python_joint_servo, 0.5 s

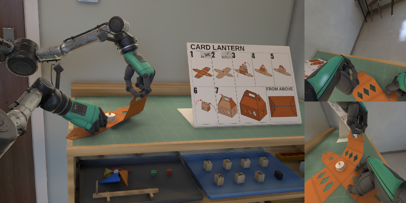R joints 56 12 -85 96 0 -67 130, 484 165 15, 25 64 -73, 93 -37 0, 32, tips 15 14 125, 15 79 126, 6 44 74, -10 40 66, -21 39 60. L joints 58 20 -29 77 51 -86 -20, 607 126 111, -9 6 -99, -69 72 10, 0, tips 18 -42 105, 19 -55 106, 6 -44 64, -9 -41 57, -21 -41 52. Torso joints 254. Base. Camera 404 -725 374, 28 91 -30, 96 -27 6
right.servo_j([0.983, 0.207, -1.483, 1.673, -0.003, -1.172, 2.264])
right.gripper.move(0.032)
right.move_thumb(0.015, 0.014, 0.125)
right.move_index(0.015, 0.079, 0.126)
right.move_middle(0.006, 0.044, 0.074)
right.move_ring(-0.010, 0.040, 0.066)
right.move_little(-0.021, 0.039, 0.060)
left.servo_j([1.004, 0.348, -0.506, 1.337, 0.895, -1.509, -0.343])
left.gripper.move(0.000)
left.move_thumb(0.018, -0.042, 0.105)
left.move_index(0.019, -0.055, 0.106)
left.move_middle(0.006, -0.044, 0.064)
left.move_ring(-0.009, -0.041, 0.057)
left.move_little(-0.021, -0.041, 0.052)
torso.move(0.254)
base.move(0.000, 0.000, 0.000)

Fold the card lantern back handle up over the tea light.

right.servo_j([0.980, 0.203, -1.489, 1.661, -0.006, -1.169, 2.263])
right.move_thumb(0.010, 0.015, 0.124)
right.move_index(0.015, 0.080, 0.125)
right.move_ring(-0.010, 0.040, 0.065)
left.servo_j([0.840, 0.504, -0.394, 1.616, 0.966, -1.526, -0.327])
left.move_thumb(0.020, -0.060, 0.092)
left.move_index(0.023, -0.038, 0.095)
left.move_middle(0.006, -0.045, 0.064)
left.move_ring(-0.010, -0.043, 0.055)
left.move_little(-0.021, -0.041, 0.051)
